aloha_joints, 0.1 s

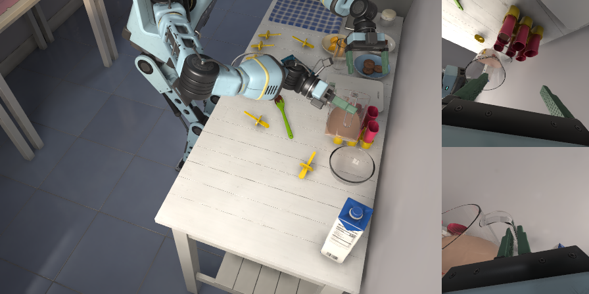R joints 117 55 -109 104 -3 -61 54, 690 -352 241, 96 -22 -15, -3 -64 77, 10. L joints 102 -2 -66 41 96 -46 146, 712 -120 210, 34 -78 -53, 89 45 -9, 110. Torso joints 419. Base. Camera 614 -1196 1057, -23 56 -79, 93 36 -1
[1.777, -0.031, -1.147, 0.719, 1.681, -0.795, 2.542, 1.00, 2.041, 0.954, -1.904, 1.809, -0.048, -1.068, 0.946, 0.09, 0.419, 0.000, 0.000, 0.000]

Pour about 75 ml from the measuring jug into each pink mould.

[1.777, -0.029, -1.148, 0.724, 1.679, -0.794, 2.546, 1.00, 2.041, 0.956, -1.901, 1.812, -0.048, -1.068, 0.949, 0.00, 0.419, 0.000, 0.000, 0.000]
